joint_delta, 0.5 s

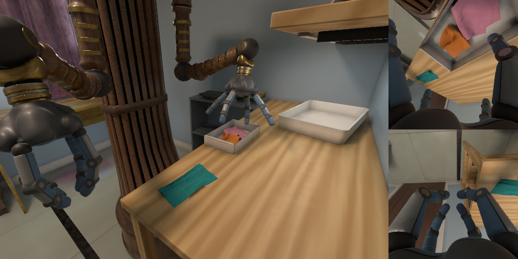R joints 10 -7 29 119 13 -101 -80, 450 -499 933, 26 0 -96, 67 71 19, 32, tips 0 -26 179, 26 0 179, 0 26 179, -26 0 179. L joints 21 -7 -27 116 16 -104 -79, 488 88 915, 5 -33 -94, -1 94 -33, 195, tips 0 110 179, 143 0 159, 0 -109 179, -141 0 162. Torso joints 552. Base. Camera 825 -540 1178, -62 68 -40, 75 66 -4

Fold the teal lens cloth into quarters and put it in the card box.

R500500500500500500500499t500500500i500500500m500501500r500500500 L502504504482506504496476t500484500i503500498m500514500r494500495 B500500500
